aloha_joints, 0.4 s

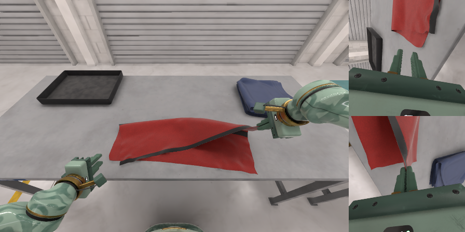R joints 63 73 -63 131 90 -96 -5, 431 -312 996, 38 0 -92, 92 1 38, 2. L joints 13 75 -65 142 -4 -77 26, 350 283 896, 81 -1 -59, -59 0 -81, 20. Torso joints 353. Base. Head 0 49. Camera 139 0 1386, 66 0 -75, 0 -100 0
[0.227, 1.300, -1.136, 2.485, -0.063, -1.351, 0.446, 0.19, 1.105, 1.272, -1.094, 2.283, 1.579, -1.674, -0.088, 0.02, 0.353, 0.000, 0.000, 0.000, -0.002, 0.850]

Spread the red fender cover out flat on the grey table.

[0.227, 1.300, -1.136, 2.485, -0.062, -1.351, 0.446, 0.19, 0.997, 1.350, -1.119, 2.360, 1.395, -1.534, -0.086, 0.00, 0.353, 0.000, 0.000, 0.000, -0.005, 0.850]
